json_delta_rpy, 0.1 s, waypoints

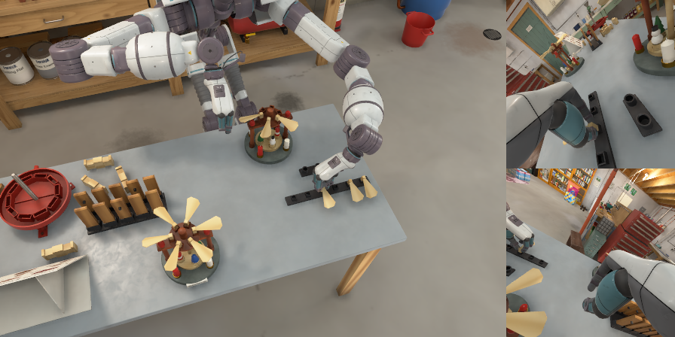R 655 -204 272, 4 -1 -100, 96 -27 4, 7, tips 21 39 154, 23 78 155, 9 54 93. L 903 71 49, 10 -5 -99, 0 100 -5, 0, tips 21 -44 153, 25 -71 155, 9 -54 88. Base. Camera 1475 -479 1299, -50 23 -83, 42 91 0

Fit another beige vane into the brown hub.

{"right": {"position": {"x": -0.7, "y": 0.7, "z": 0.1}, "thumb": {"thumb_x": 0.2, "thumb_y": 0.1, "thumb_z": 0.0}, "index": {"index_x": -0.5, "index_y": 0.4, "index_z": -0.7}, "middle": {"middle_x": 0.0, "middle_y": 0.0, "middle_z": 0.2}}, "left": {"position": {"x": -21.3, "y": -3.3, "z": 49.2}, "rotation": {"roll": 0.0, "pitch": -0.2, "yaw": 6.8}, "thumb": {"thumb_x": 2.7, "thumb_y": -19.3, "thumb_z": -6.5}, "index": {"index_x": 2.8, "index_y": 20.2, "index_z": -7.7}, "middle": {"middle_x": 0.0, "middle_y": -0.4, "middle_z": -5.2}}, "base": {"forward": 0.1, "left": 0.0, "turn_left": 0.0}}
